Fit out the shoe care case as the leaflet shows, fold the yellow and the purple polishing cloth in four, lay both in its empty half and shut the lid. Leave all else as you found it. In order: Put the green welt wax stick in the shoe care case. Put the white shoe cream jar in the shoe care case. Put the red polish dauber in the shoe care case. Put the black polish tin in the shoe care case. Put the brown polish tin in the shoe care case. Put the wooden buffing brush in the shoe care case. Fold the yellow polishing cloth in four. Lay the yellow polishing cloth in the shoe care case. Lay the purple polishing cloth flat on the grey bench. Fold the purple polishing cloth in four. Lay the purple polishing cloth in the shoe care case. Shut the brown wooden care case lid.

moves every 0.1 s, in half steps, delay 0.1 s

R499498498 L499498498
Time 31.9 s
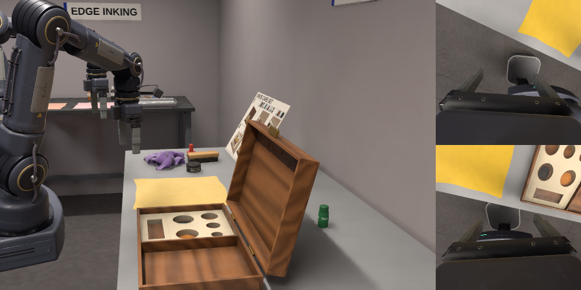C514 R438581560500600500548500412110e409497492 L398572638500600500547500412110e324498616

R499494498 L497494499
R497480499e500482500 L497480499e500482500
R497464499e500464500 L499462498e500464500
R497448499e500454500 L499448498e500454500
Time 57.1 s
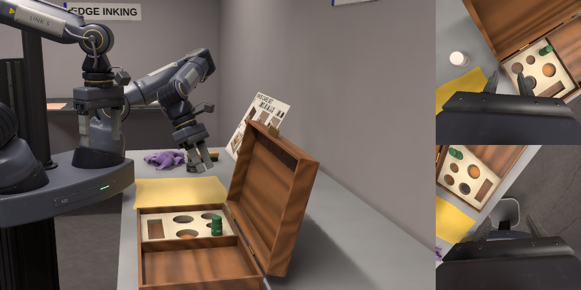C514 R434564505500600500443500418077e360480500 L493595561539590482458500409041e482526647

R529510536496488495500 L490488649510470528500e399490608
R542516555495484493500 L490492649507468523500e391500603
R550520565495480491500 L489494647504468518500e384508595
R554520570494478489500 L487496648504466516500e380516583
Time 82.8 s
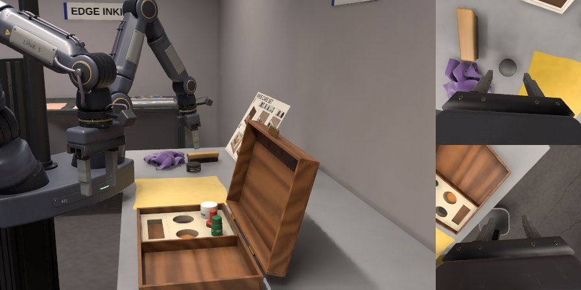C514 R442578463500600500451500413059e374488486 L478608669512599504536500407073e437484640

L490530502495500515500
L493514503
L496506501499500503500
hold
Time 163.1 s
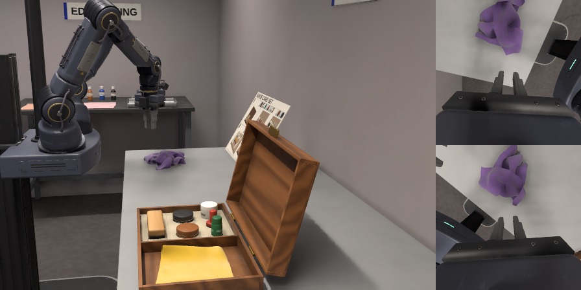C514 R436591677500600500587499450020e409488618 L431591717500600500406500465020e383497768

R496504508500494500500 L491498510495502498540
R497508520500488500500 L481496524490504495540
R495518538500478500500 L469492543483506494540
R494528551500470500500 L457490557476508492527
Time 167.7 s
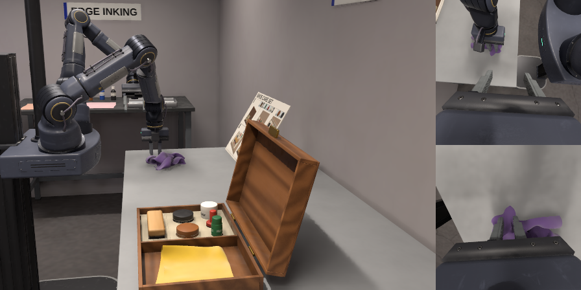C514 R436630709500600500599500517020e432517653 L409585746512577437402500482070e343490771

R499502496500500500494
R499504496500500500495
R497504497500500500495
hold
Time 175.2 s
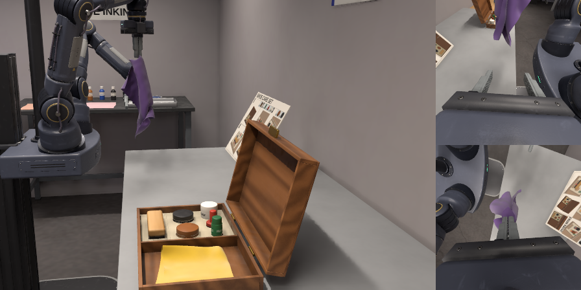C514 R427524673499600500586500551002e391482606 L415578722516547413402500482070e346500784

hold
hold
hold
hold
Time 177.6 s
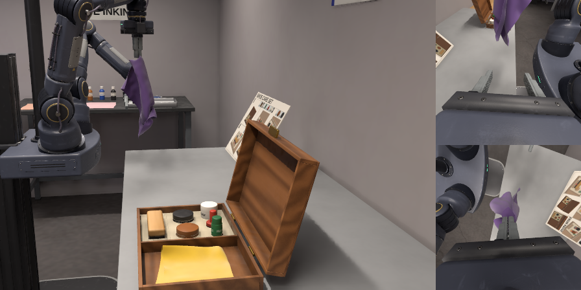C514 R427524673499600500586500551002e391482606 L415578722516547413402500482070e346500784

hold
hold
hold
hold
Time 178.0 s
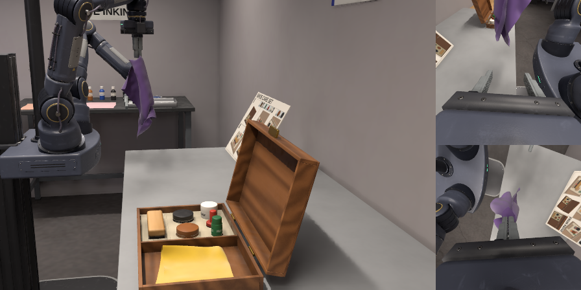C514 R427524673499600500586500551002e391482606 L415578722516547413402500482070e346500784

hold
hold
L508498486498500501471
L519496470496502500500
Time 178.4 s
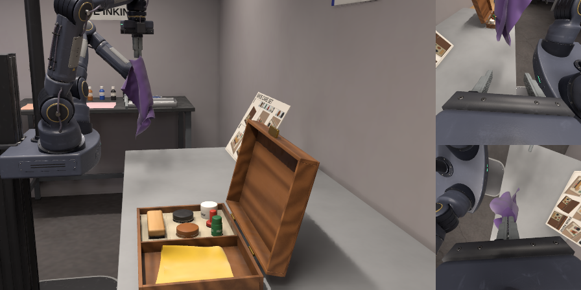C514 R427524673499600500586500551002e391482606 L415578722516547413402500482070e346500784

L529494453493504498500
L536494442490506497500
L541492438489506498500
L542492435489506500500
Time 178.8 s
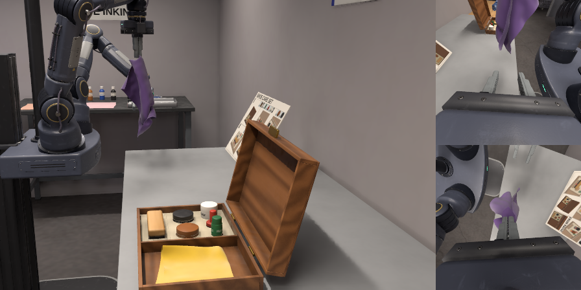C514 R427524673499600500586500551002e391482606 L422577712514542410401500485041e354506789

L541492433491506499500
L536494437493506498500
L529494440493504498500
L518496451
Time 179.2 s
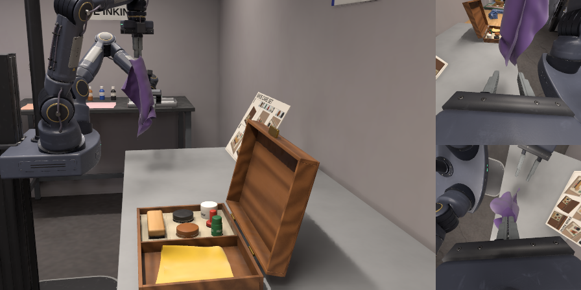C514 R427524673499600500586500551002e391482606 L430576699509536407401499490041e368514792

L509496456
L503498463
L501498463
L500498466
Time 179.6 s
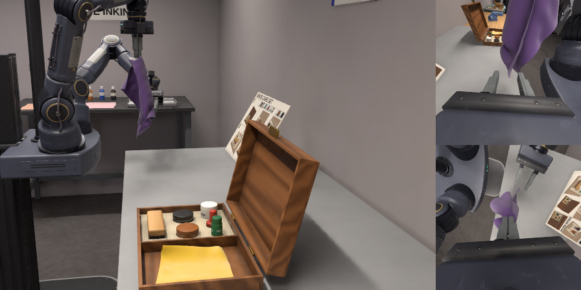C514 R427524673499600500586500551002e391482606 L432576690509535407401500490041e376517791

L501500468
L501500474
L500498483
L499498492
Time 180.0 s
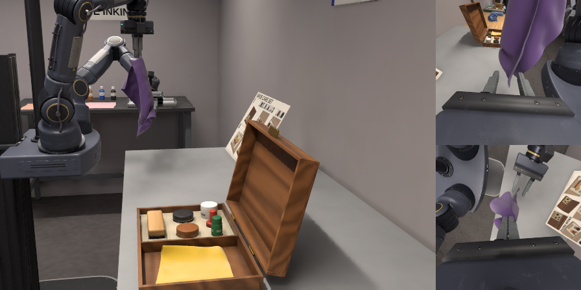C514 R427524673499600500586500551002e391482606 L433576684509534407401500490041e380518790

hold
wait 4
L498500501
hold
hold
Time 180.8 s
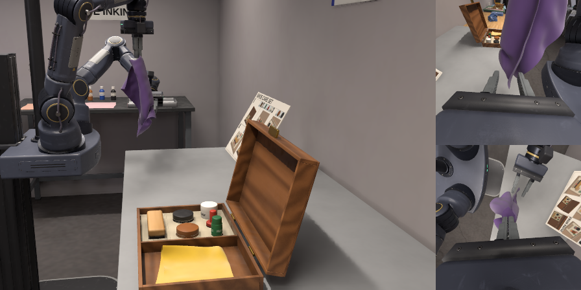C514 R427524673499600500586500551002e391482606 L433576684509535407401500490041e381518790

hold
L497498499500500500460
hold
hold
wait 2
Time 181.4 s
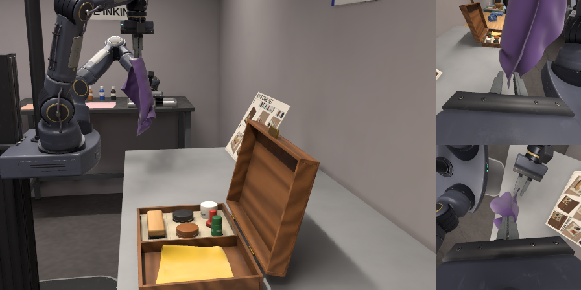C514 R427524673499600500586500551002e391482606 L433576684509534407401499490015e381518790

hold
hold
hold
hold
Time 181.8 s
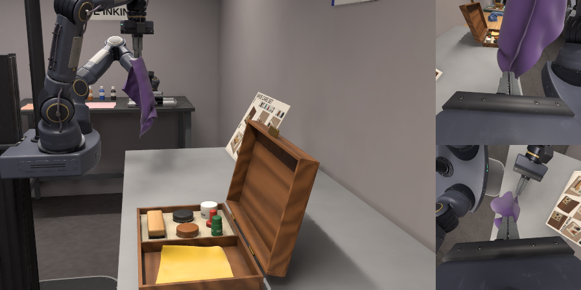C514 R427524673499600500586500551002e391482606 L433576684509534407401499490002e381518790

hold
hold
hold
hold
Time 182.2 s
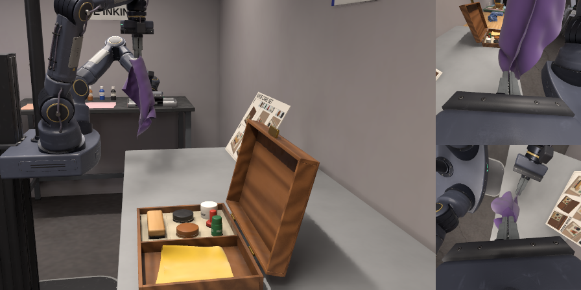C514 R427524673499600500586500551002e391482606 L433576684509534407401499490002e381518790

hold
hold
hold
hold
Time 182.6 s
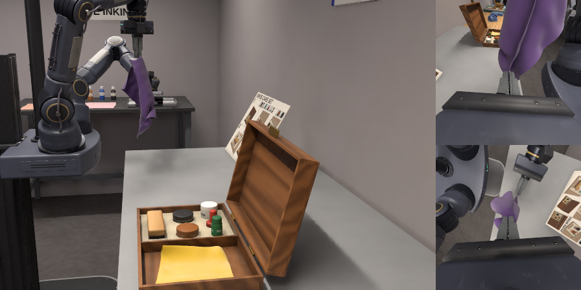C514 R427524673499600500586500551002e391482606 L433576684509534407401499490002e381518790

hold
hold
hold
hold
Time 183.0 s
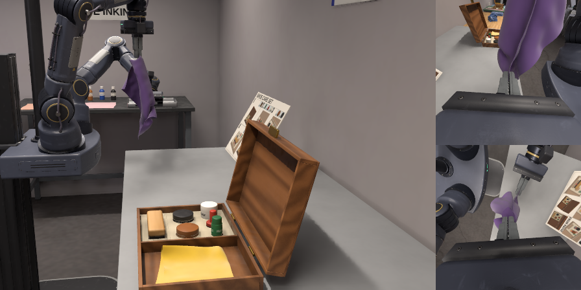C514 R427524673499600500586500551002e391482606 L433576684509534407401499490002e381518790

hold
hold
R498496488502502499500 L497488503508500499500
R498492477503504501500 L493472509518500502500
R496488461505508502500 L487452516531498503500
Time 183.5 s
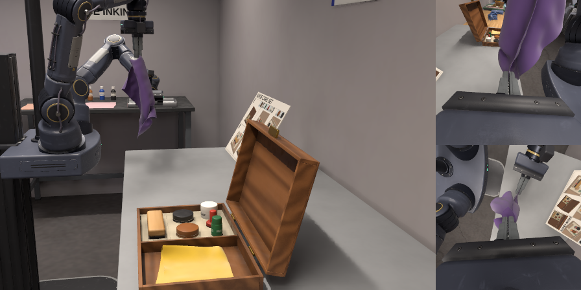C514 R427523672499600501587500550002e390482605 L433574685509538408401500490002e380517789

R498490449508510504500 L483440523540498504500
R501494444510514503500 L481430529544498505500
R504504443508514505500 L480426531547498506500
R506518447508514505500 L480424533550496507500
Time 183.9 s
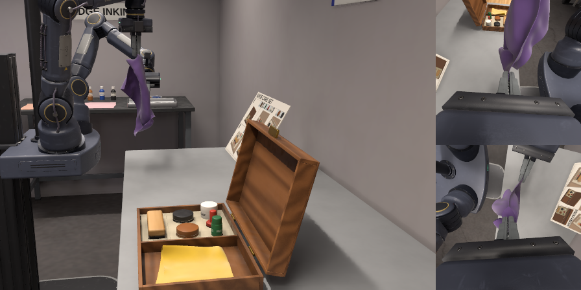C514 R427522662497600507591500542002e382481600 L430561690510562422401500488002e365493773

R507534450510514503500 L478424534552496508500
R508546463510516503500 L479420536552496508500
R507554478510516503500 L479420536552498508500
R504554499510516503500 L480418537555498509500
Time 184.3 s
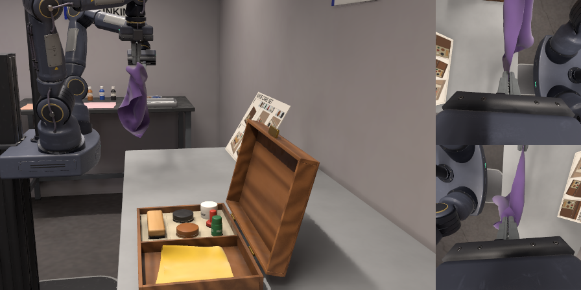C514 R429530653495599514595500533002e371481597 L426545697508586450401500485002e351483759

R499548515511514502500 L480420537555498509500
R498540529511514502500 L480422537552496508500
R497532533510514503500 L482432532546496508500
R495522527505510502500 L488448524535498508500
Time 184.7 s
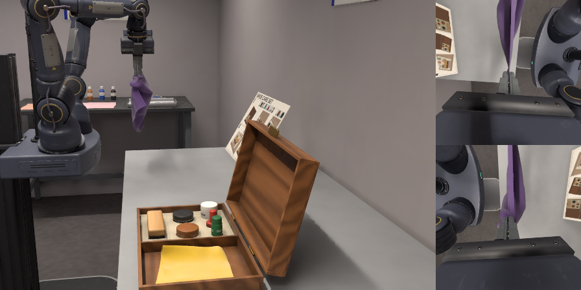C514 R429539657495597522597500523002e369481597 L422529705503599484402501482002e354482757

R496514518503506501500 L491466516524500506500
R496506508 L493482511511500502500
R496504501 L494492507506500500500
L495496504
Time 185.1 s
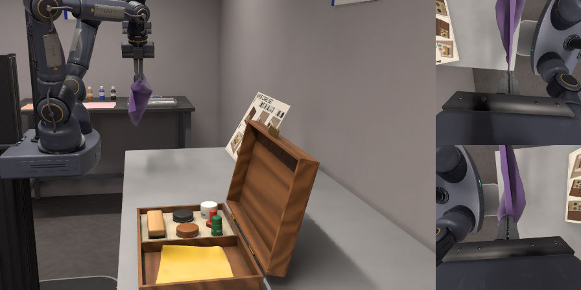C514 R429542661495596526598500519002e371481597 L421523707500600499402500482002e361483756

R500502494497502499500
hold
hold
hold
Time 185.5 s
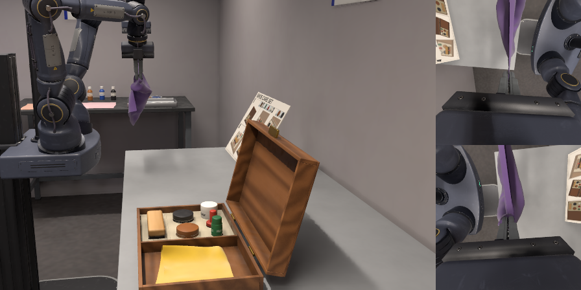C514 R429542661495596526598500519002e371481597 L420523707500600500402500482002e362483756

hold
hold
hold
hold
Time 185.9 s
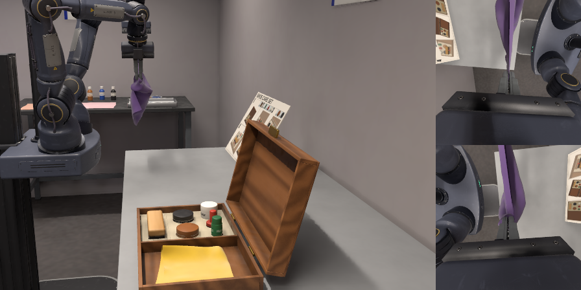C514 R429542661495596526598500519002e371481597 L420523707500600500402500482002e362483756

hold
hold
hold
hold
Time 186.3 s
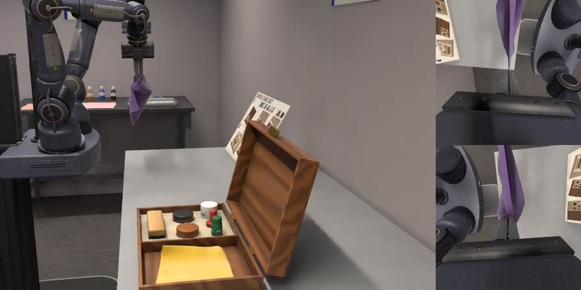C514 R429542661495596526598500519002e371481597 L420523707500600500402500482002e362483756

hold
hold
hold
hold
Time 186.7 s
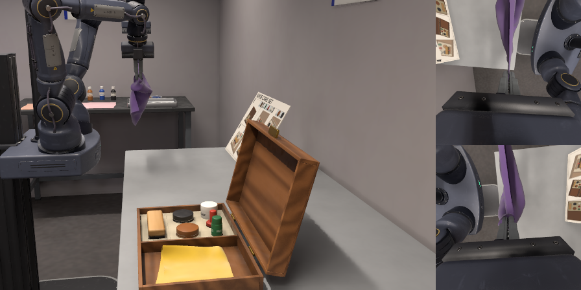C514 R429542661495596526598500519002e371481597 L420523707500600500402500482002e362483756

hold
hold
hold
hold
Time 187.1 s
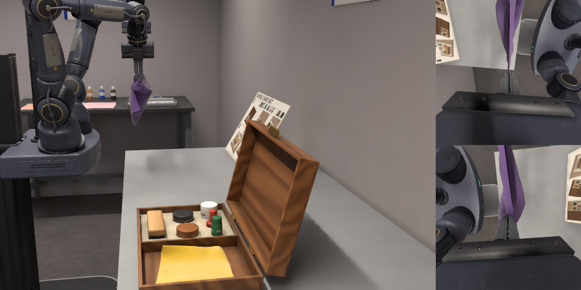C514 R429542661495596526598500519002e371481597 L420523707500600500402500482002e362483756

hold
hold
hold
hold
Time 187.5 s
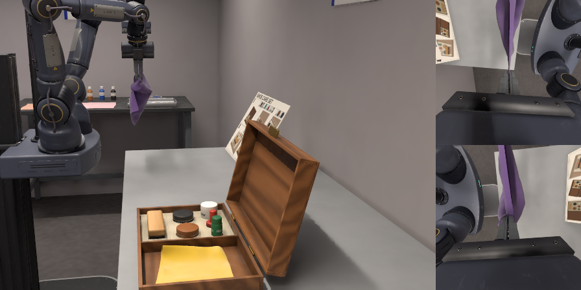C514 R429542661495596526598500519002e371481597 L420523707500600500402500482002e362483756

hold
hold
hold
hold
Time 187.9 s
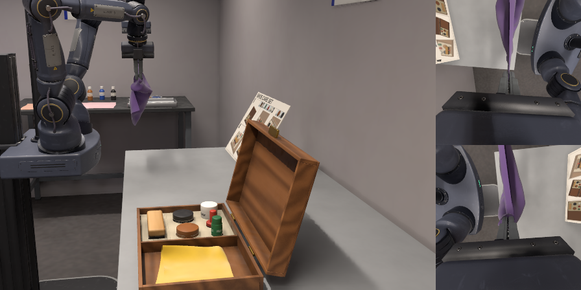C514 R429542661495596526598500519002e371481597 L420523707500600500402500482002e362483756

hold
hold
hold
hold
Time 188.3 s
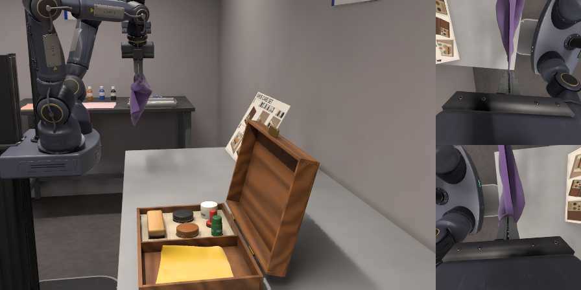C514 R429542661495596526598500519002e371481597 L420523707500600500402500482002e362483756

hold
R497498499500500500500
hold
hold
hold
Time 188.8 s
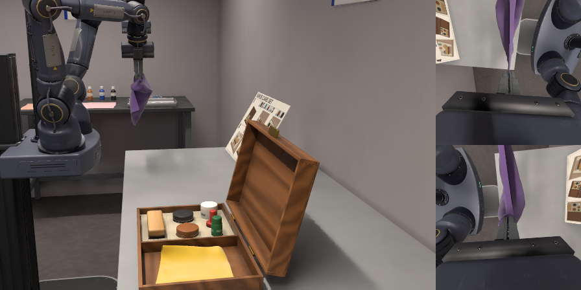C514 R429541662495596527598499519002e371481597 L420523707500600500402500482002e362483756

R499500496497500499540
R497502497497500499540
R497502497498500501540
R499500496498500501540
R499498496497500499540
R497498499497500499540
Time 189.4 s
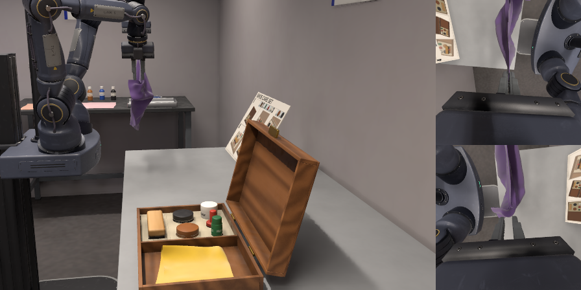C514 R429542661495596527598500519023e371481597 L420523708500600500402500482002e361483756

R496498500500500500532
hold
hold
hold
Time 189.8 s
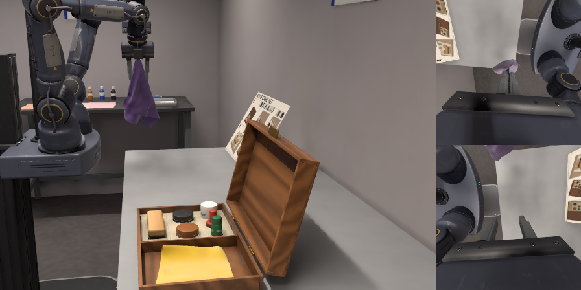C514 R429542661495596527598500519054e371481597 L420523708500600500402500482002e361483756

hold
R498504494502500499500
R499514485507500502500
R499530475519500506500
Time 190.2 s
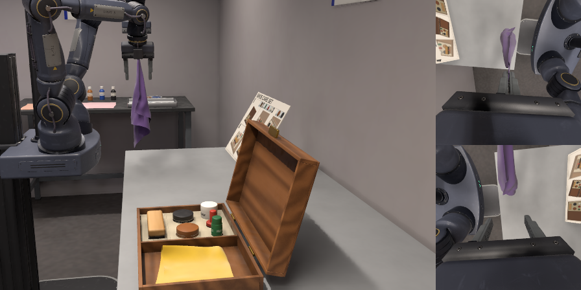C514 R429542661495596527598499519070e370481597 L420523708500600500402500482002e361483756

R499544468533500507500
R499558468544500509500
R497570474550500509500
R495586487553500510500
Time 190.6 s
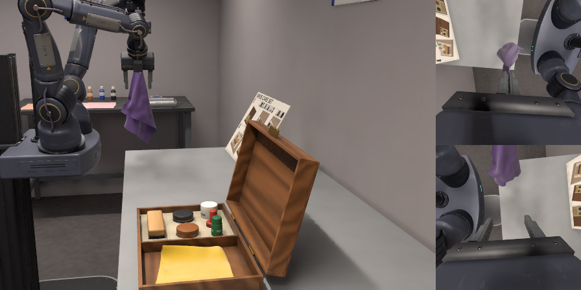C514 R429551655491588546598501519070e365480597 L420523708500600500402500482002e361483756

R493596503555500509500
R490596514550500509500
R492584518543502505500
R491568516534500504500
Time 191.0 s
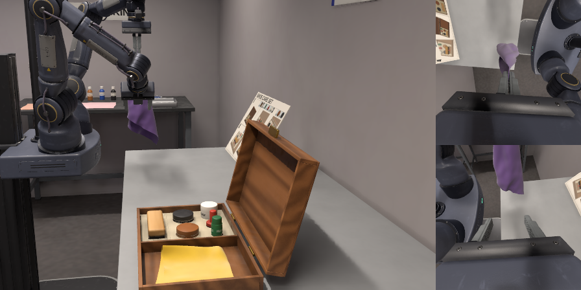C514 R428569655485564575598501519070e379482595 L420523708500600500402500482002e361483756

R493544511522500502500
R494524507511500502500
R495510504504500500500
R496502501
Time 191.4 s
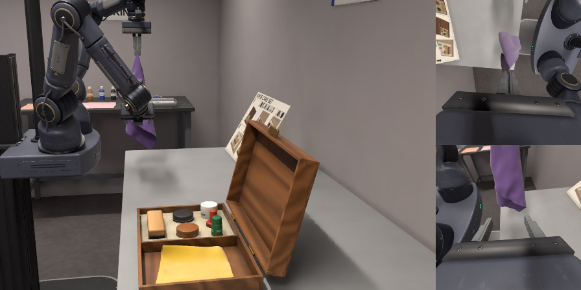C514 R427580657484549586598500518070e394488591 L420523707500600500402500482002e361483756

hold
hold
hold
hold
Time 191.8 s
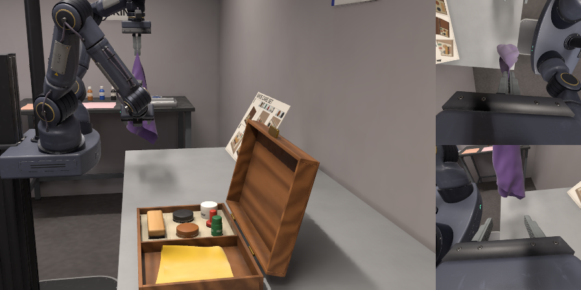C514 R427581658484548586598500518070e394488591 L420523708500600500402500482002e361483756

hold
R499498503
hold
hold
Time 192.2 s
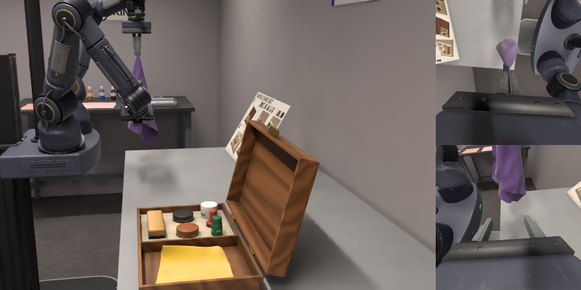C514 R427581658484548586598500518070e394488591 L420523708500600500402500482002e361483756

hold
hold
hold
hold
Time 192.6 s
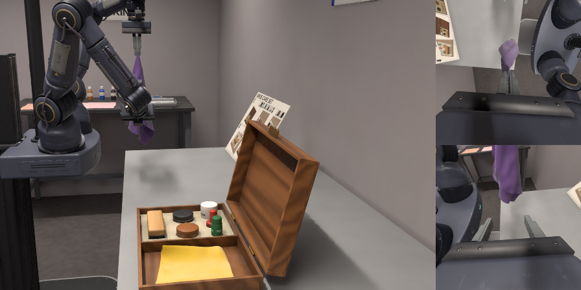C514 R427581658484548586598500518070e394488591 L420523708500600500402500482002e361483756

hold
hold
hold
hold
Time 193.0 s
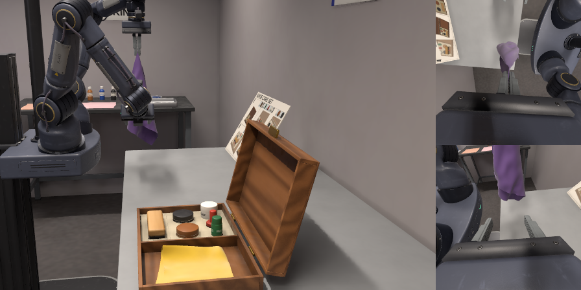C514 R427581658484548586598500518070e394488591 L420523708500600500402500482002e361483756

hold
hold
hold
hold
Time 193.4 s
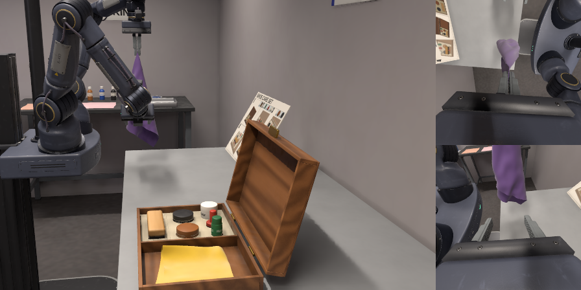C514 R427581658484548586598500518070e394488591 L420523708500600500402500482002e361483756

hold
hold
hold
hold
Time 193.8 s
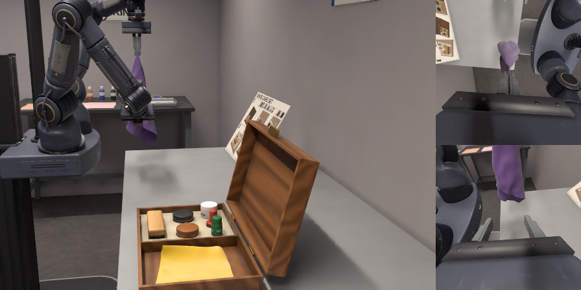C514 R427581658484548586598500518070e394488591 L420523708500600500402500482002e361483756

hold
hold
hold
hold
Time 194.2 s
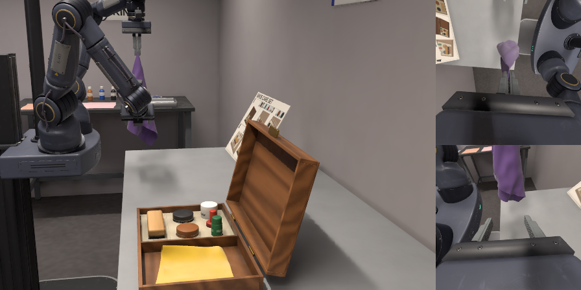C514 R427581658484548586598500518070e394488591 L420523708500600500402500482002e361483756

hold
hold
hold
hold
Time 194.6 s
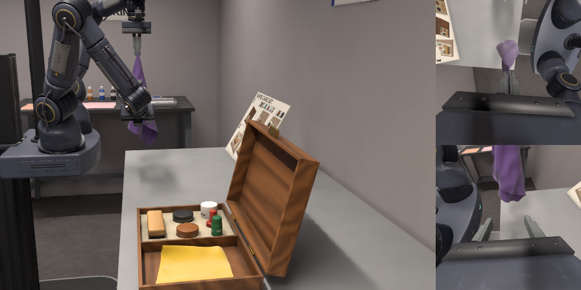C514 R427581658484548586598500518070e394488591 L420523708500600500402500482002e361483756

hold
hold
hold
hold
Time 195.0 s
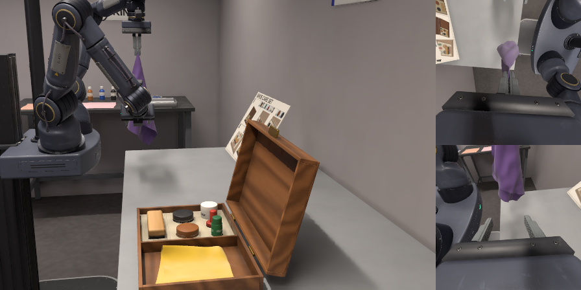C514 R427581658484548586598500518070e394488591 L420523708500600500402500482002e361483756

hold
hold
R498498501500500500462 L498498501500492500500
L498498501500482500500
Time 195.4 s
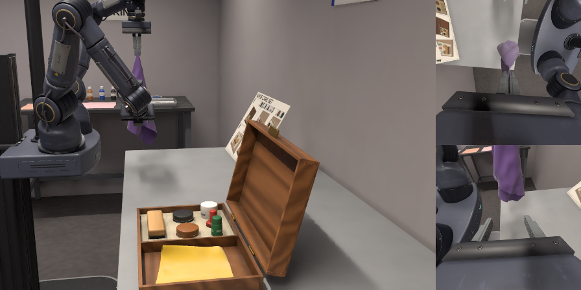C514 R427581658484548586598500518070e394488591 L420523708500600500402500482002e361483756

L498500501500470500500
L496500501500458500500
L496498501500450500500
R497498503502502499500 L497498499500444500500
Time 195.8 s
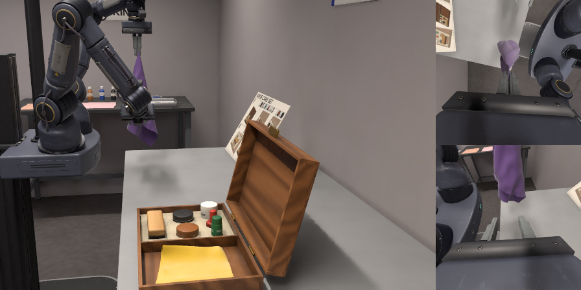C514 R427581658484548586598500518037e394488591 L420523708500600500407500463002e361483755

R498498507 L498498501500442500500
R499498509502502499500 L498500501500442500500
R499498509502504499500 L498498501499440498500
R500496511503504501500 L498500501500440500500
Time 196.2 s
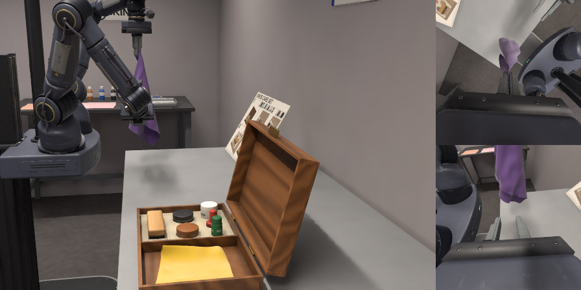C514 R427580659485547587598500517032e395489591 L420523708500600500429500429002e360482754

R500496513503504501500 L496498500500440500500
R501496515503506501500 L498500501500440500500
R500494517502506499500 L498498501500440500500
R499494520504508499500 L496500501500438500500
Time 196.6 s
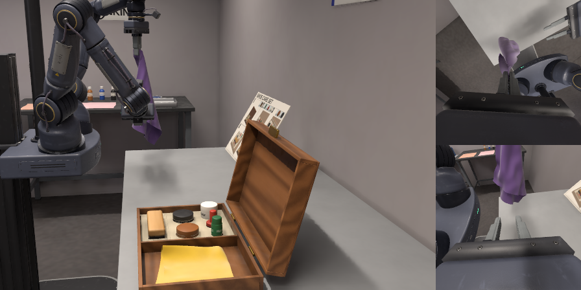C514 R428580661487546588599500514032e395489591 L420523708500600500464500407002e359482754

R500494522504508500500 L496498501500440500500
R501494521504508500500 L497498499500442500500
R503492525504508500500 L498498501500440500500
R502492527506510500500 L498500501502440499500
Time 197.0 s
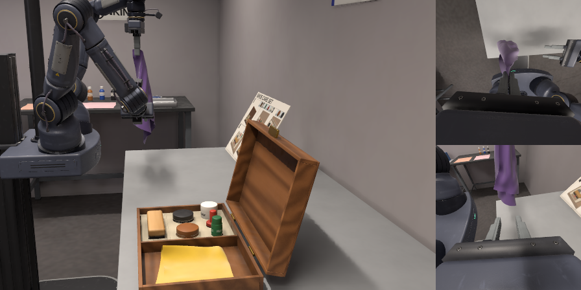C514 R428579666492543590600500509032e395489591 L420523708500600500507500400002e359481753

R502492529506510500500 L496500501502440499500
R502492529506512500500 L496498501500440500500
R501492532506512500500 L498498501499440498500
R501492532506512500500 L498498501499442498500
